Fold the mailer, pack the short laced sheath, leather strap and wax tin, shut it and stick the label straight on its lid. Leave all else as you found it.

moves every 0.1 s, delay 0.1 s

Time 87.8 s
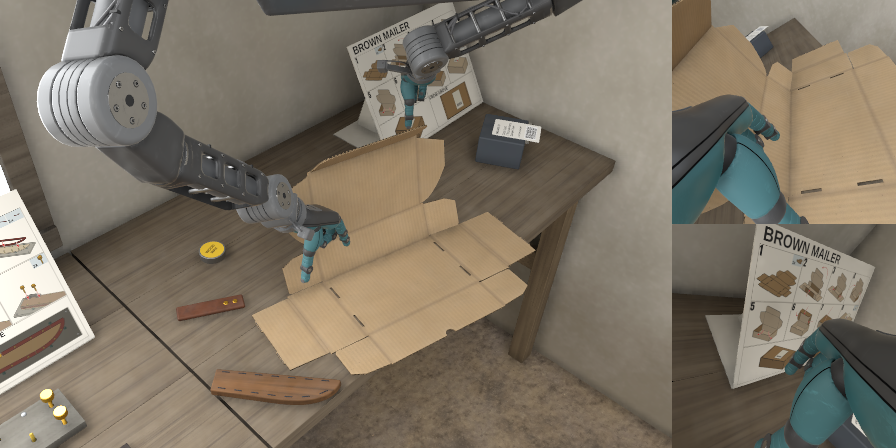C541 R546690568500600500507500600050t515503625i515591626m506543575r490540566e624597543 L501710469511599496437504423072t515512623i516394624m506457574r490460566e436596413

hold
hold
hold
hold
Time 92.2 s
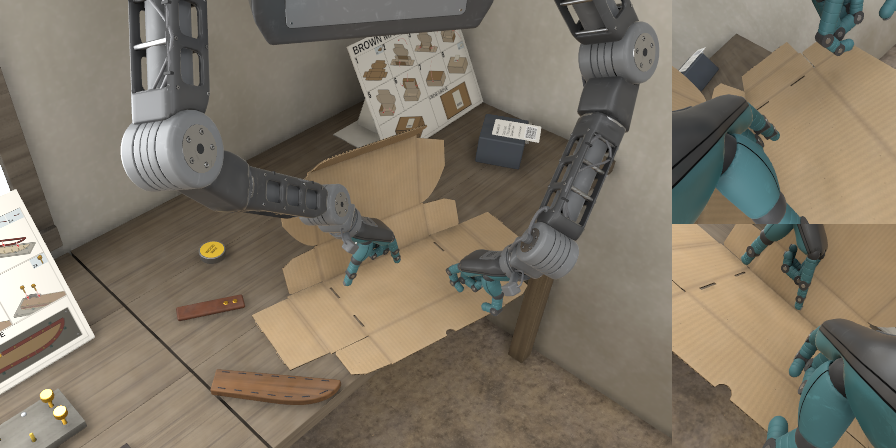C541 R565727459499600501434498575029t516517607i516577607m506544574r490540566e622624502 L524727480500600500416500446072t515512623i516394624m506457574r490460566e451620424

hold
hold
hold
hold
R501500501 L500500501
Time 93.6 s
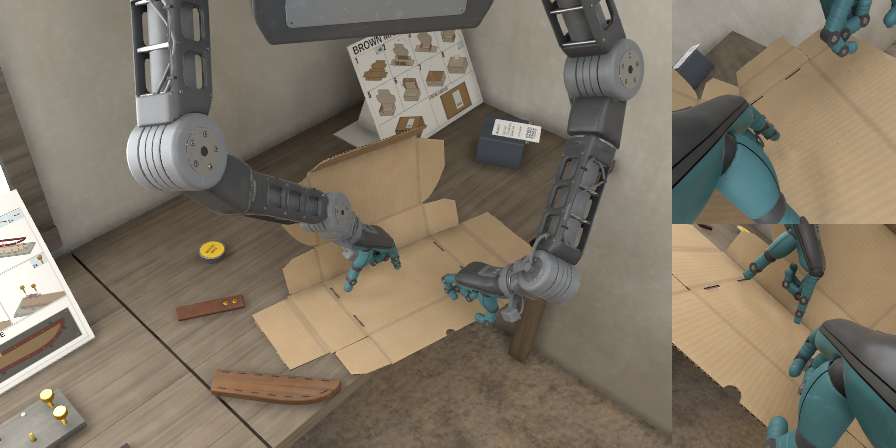C541 R565734459490598516434481573029t516517607i516577607m506544574r490540566e613629494 L524733481500600500415500447072t515512623i516394624m506457574r490460566e451624429

R499522501509500506500 L500517500
R496513507506500503500 L501510500
R493503514504500501500 Li500499500
R497492514505500502500 L498509500t501497501
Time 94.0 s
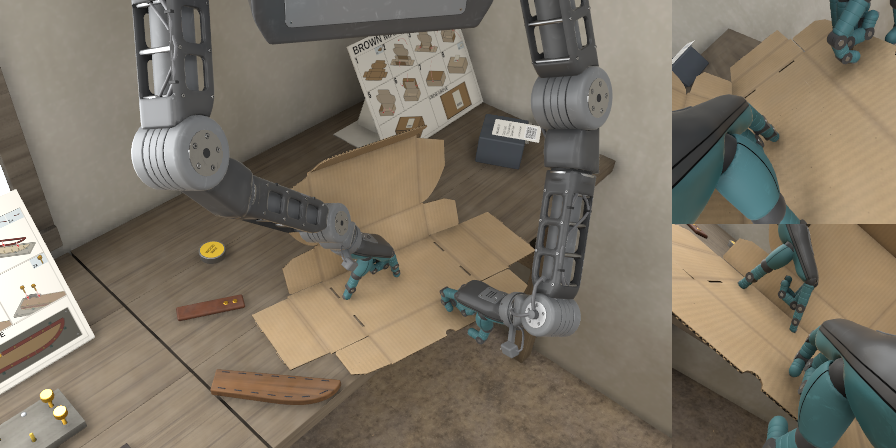C541 R563742460481594529437466570029t516517607i516577607m506544574r490540566e598633481 L524738481501600501415501448074t514515622i515395624m506457574r490460566e452626432

R499483506507500504500 Li501499500
R499479503506500504500t499500500 Lt501495502
R497479506504500502500 Li502498499
R495480510501500500500 Lt502494502
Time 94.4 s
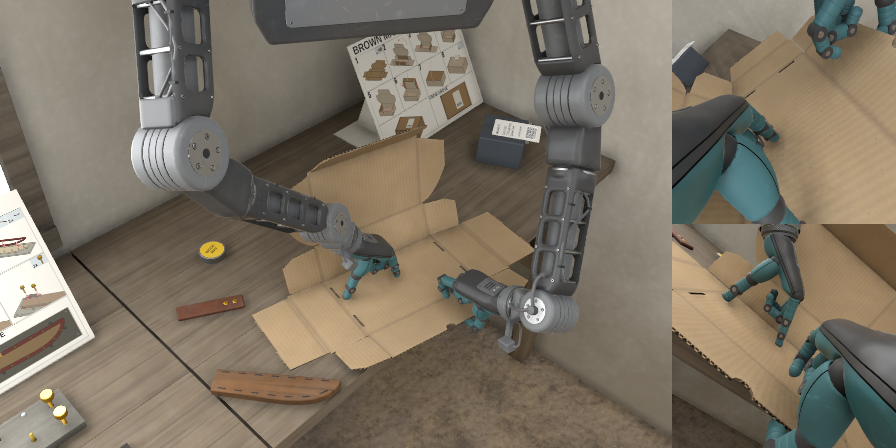C541 R561737464477590537439457567030t517515608i516577607m506544574r490540566e601633484 L525738481501600500415501448074t514515622i514395624m506457574r490460566e451627432

R492482514498501499500
R492484519493507499500t499503498e521494528 Lt502494502i502499500
R493486523488514499500 Lt502493502
R496489526486519500500t499504498 Lt503493502
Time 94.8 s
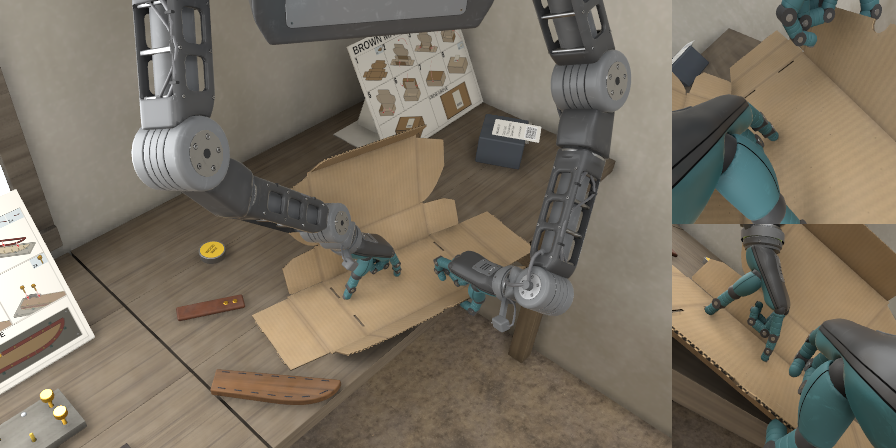C541 R559729469479592534442460571031t517515608i516577607m506544574r490540566e610631493 L524738481501600500415501448074t514515622i514394623m506457574r490460566e452626432

R499493527486522500500 Lt503493502i503500500
R502497526488524501500 Lt502492503
R504499527491526502500
R504502528493526502500 Lt501492502i504503501
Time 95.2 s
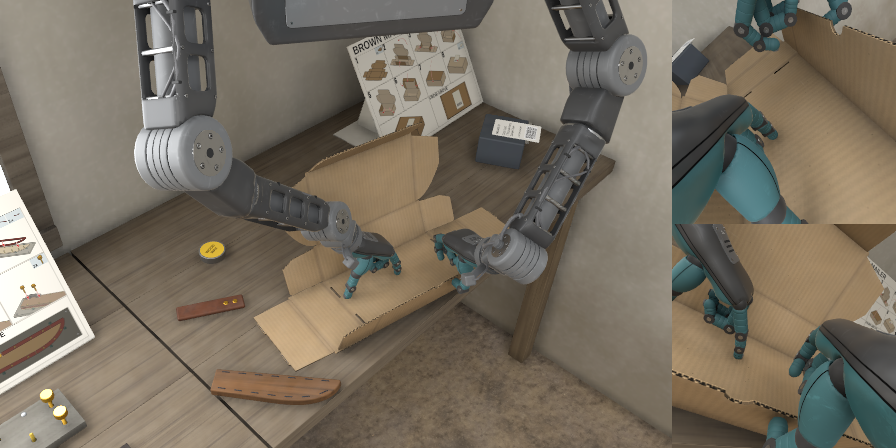C541 R559726479487597520468476592029t516517607i516577607m506544574r490540566e617627499 L525738482500600500415500447075t516514622i514392622m506457574r490460566e453626432

R503505529495525503500t499502499e501500504 Lt501492502i504506502
R501509527496521502500e497502505 Lt501491502i504508503
R498512524496517500500 Li504511504
R499516522496512499500 Li503514505
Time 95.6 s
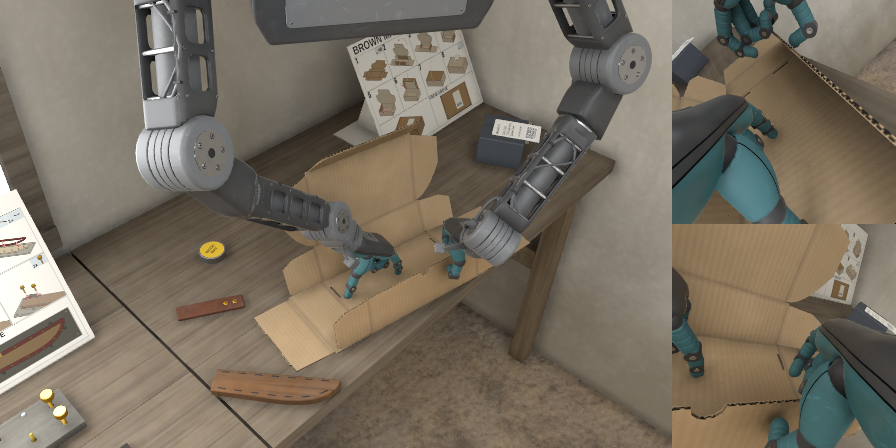C541 R559727489490598515502485599030t515516607i516577607m506545574r490540566e618627500 L525738482500600500415500447075t515514622i515391622m506457574r490460566e453626432

R497516515497508499500 Lt501492502i503516505
R497510509499505500500t500500499 Lt501493502i503517505
R499505505500502500500 Lt501494501
R503497499502497500500t502499500 Li503515504
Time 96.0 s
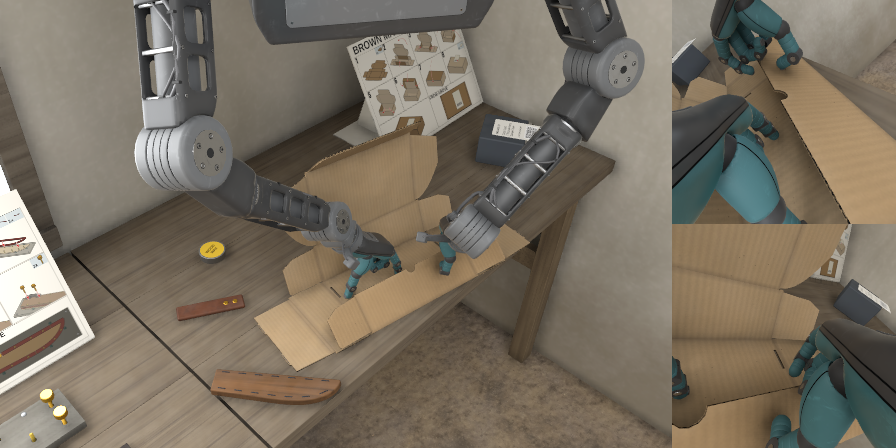C541 R559732494492599511515490598027t514519606i516577607m506544574r490540566e616628501 L525738482501600500415501447074t515514622i515394623m506457574r490460566e452626432

R505489491504493501500t502498500 Lt501493501
R505486482505488500500
R502488477506483499500
R500494474505479498500 Lt500493502
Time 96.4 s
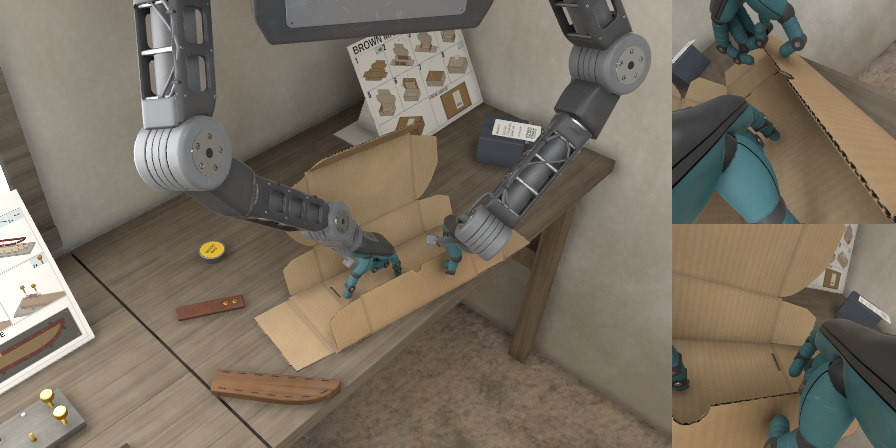C541 R560728491490598515504485599028t516518606i516577607m506544574r490540566e618626500 L525738482501600500415501447074t516515622i516394623m506457574r490460566e452626432

R497498472503477497500e496502501
R495501474502478497500t501499500
R495503478502480497500t500498500 Lt499492502
R498503485501487498500t500499500
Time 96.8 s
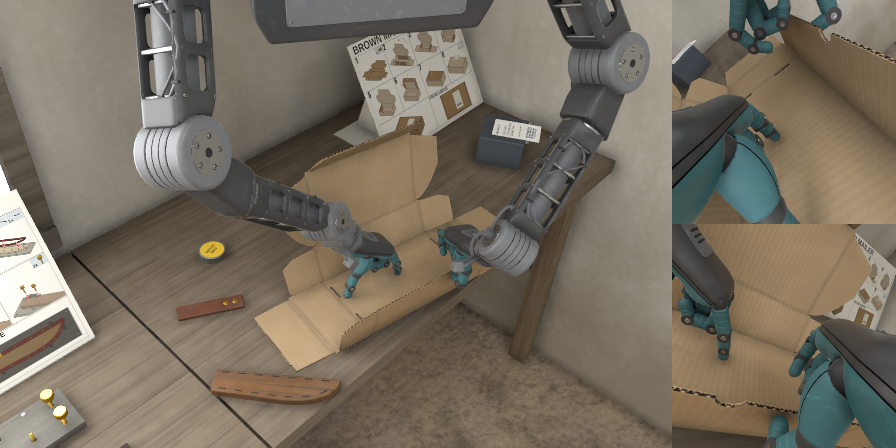C541 R559726480489598518472480594028t516517606i516577607m506544574r490540566e617627500 L525738482501600501415501447075t516515621i516395624m506457574r490460566e452626432

hold
Li502514504
hold
hold
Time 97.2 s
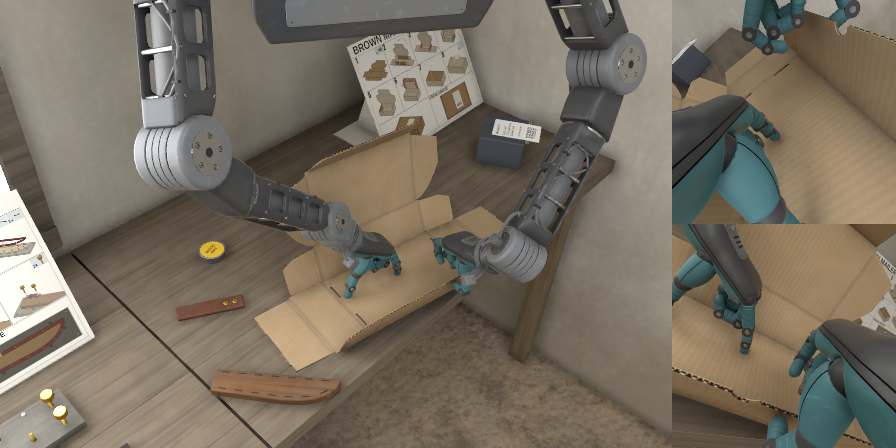C541 R558727476489598517461479590029t516516607i516577607m506544574r490540566e617627500 L525738482501600500415501447074t515515622i516394624m506457574r490460566e452626432

hold
hold
hold
Lt499493501
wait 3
Lt499493502
hold
hold
Lt499492502i502514503
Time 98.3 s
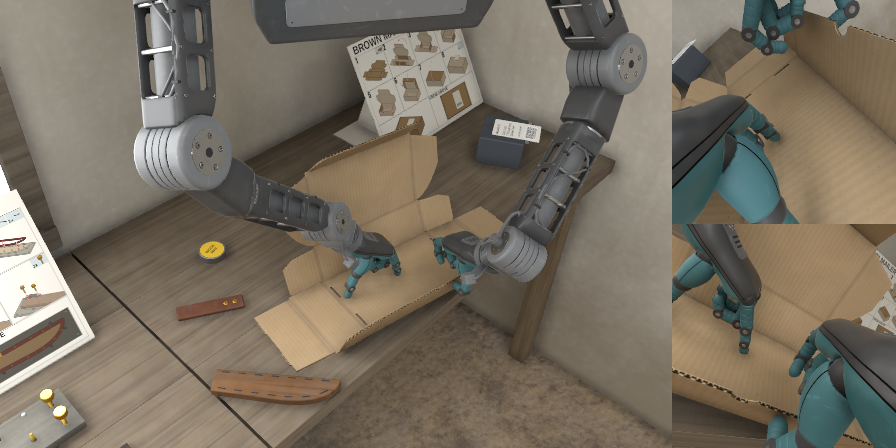C541 R558727476489598517461480590029t516516607i516577607m506544574r490540566e617627500 L525738482501600501415501447074t515515621i515395624m506457574r490460566e452626432

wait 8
Lt498493502
hold
hold
hold
hold
Lt499492501
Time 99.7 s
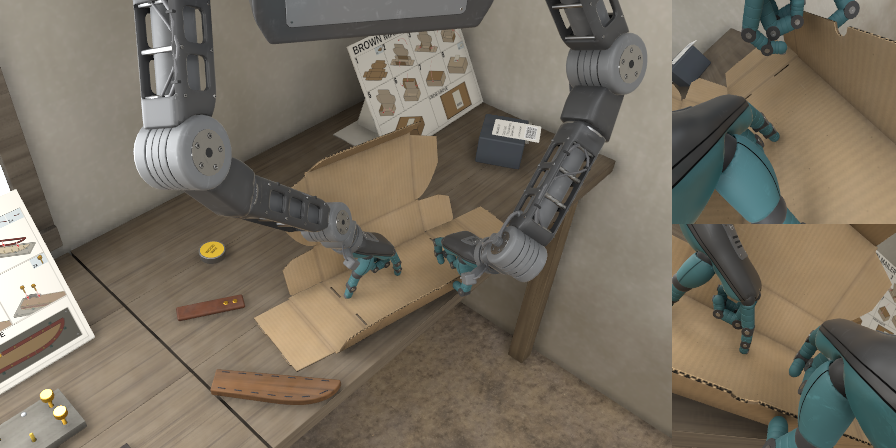C541 R559727476489598517461480590029t516516607i516577607m506544574r490540566e617627500 L525738482501600501415502447074t514515622i515395624m506457574r490460566e452626432

hold
hold
Lt497493502
Lt498493502i502514504
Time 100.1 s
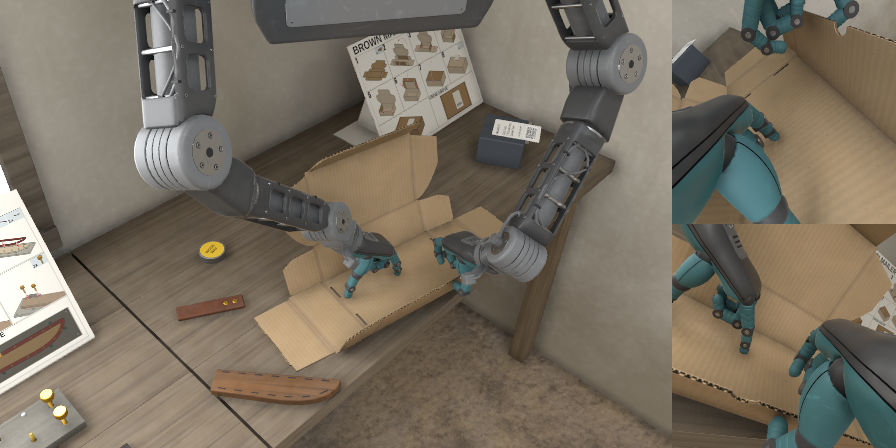C541 R558727476489598517461480590029t516516607i516577607m506544574r490540566e617627500 L525738482501600500415501447074t515515621i515395623m506457574r490460566e452626432

Lt499492502
Lt499492502
hold
hold
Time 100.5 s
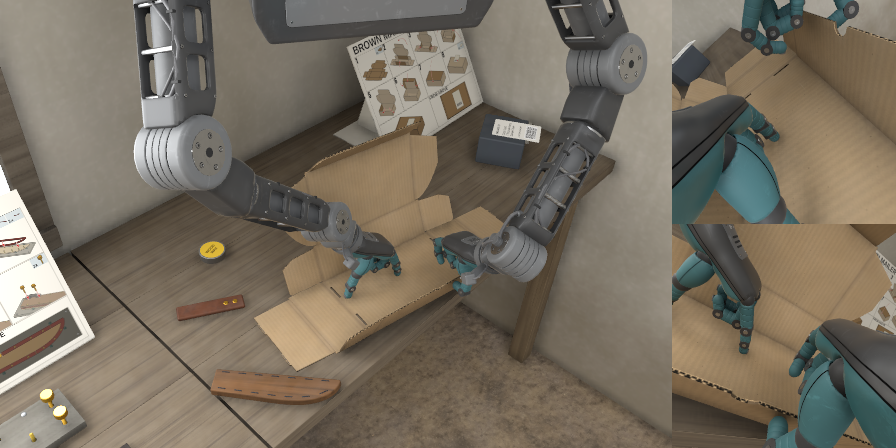C541 R558727476489598517461480590029t516516607i516577607m506544574r490540566e617627500 L525738482501600500415501447074t515514622i515395624m506457574r490460566e452626432

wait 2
Lt500493501
hold
Li503514503
hold
Lt500493502
R501500498
R502500495 Lt499492502
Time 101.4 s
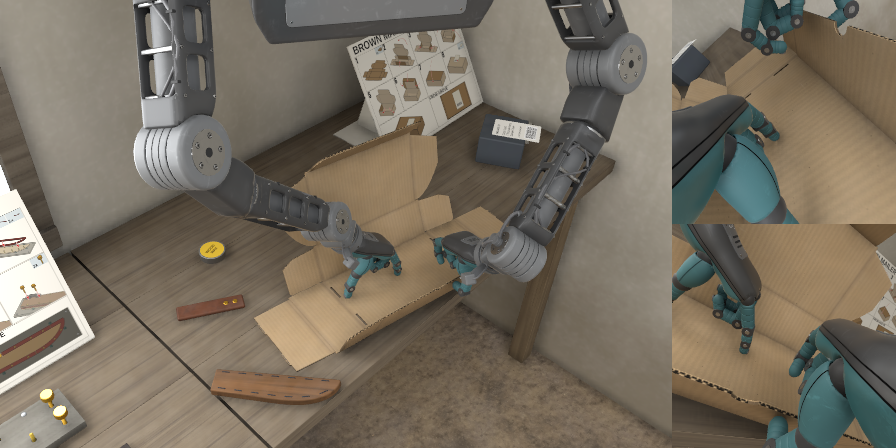C541 R558727476489598517461480590029t516516607i516577607m506544574r490540566e617627500 L525738482501600501415501447074t515515621i515395623m506457574r490460566e452626432

R503490494 Lt499492502
R504470494 Li502513504
R504464496
R502479498
